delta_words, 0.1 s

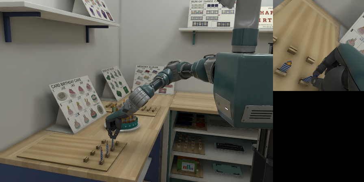R -99 424 1022, -7 100 1, -94 -7 35, 0, tips 15 39 124, 17 53 126, 6 44 73, -10 41 66, -21 39 59. Base. Camera 504, 0 20 98, 100 -2 0

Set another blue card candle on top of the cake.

R right 0t501506498i501494498m500500498r500500498l500500498 B500500500
